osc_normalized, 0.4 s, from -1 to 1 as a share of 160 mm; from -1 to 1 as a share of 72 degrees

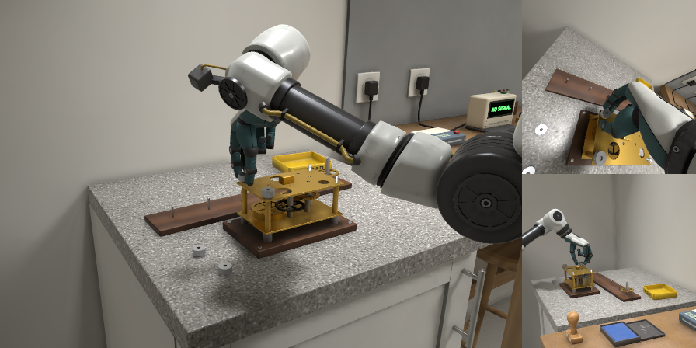R 571 -328 977, 1 1 -100, 70 -71 0, 22, tips 15 28 125, 23 66 125, 6 65 125, -10 41 62, -22 40 57. Base. Camera 198 306 1227, 45 -83 -32, -88 -48 0

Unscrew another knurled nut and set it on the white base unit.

[0.001, 0.004, 0.001, 0.000, 0.005, -0.615, 0.58, 0.002, 0.019, 0.000, 0.000, -0.018, 0.000, 0.000, -0.012, 0.000, 0.000, 0.000, 0.019, 0.001, -0.004, 0.013, 0.000, 0.000, 0.000]
